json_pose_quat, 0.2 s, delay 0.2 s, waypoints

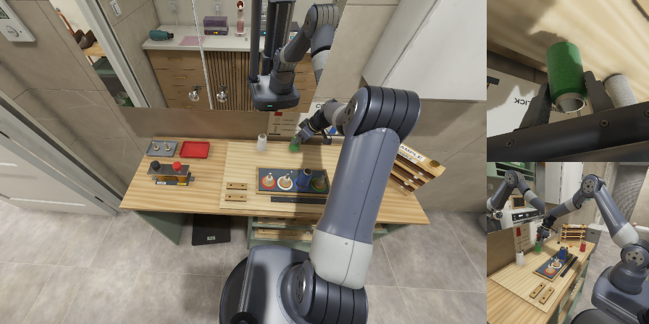R 650 61 101, 19 36 -91, -88 47 0, 44. Base. Camera 14 171 718, 58 14 -80, 23 -97 0
{"arm": {"position": [0.650, 0.061, 0.101], "rotation": [0.177, -0.505, 0.838, 0.107], "gripper": 0.044}, "base": [0.000, 0.000, 0.000]}

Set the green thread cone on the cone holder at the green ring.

{"arm": {"position": [0.617, 0.038, 0.120], "rotation": [0.169, -0.557, 0.805, 0.118], "gripper": 0.037}}
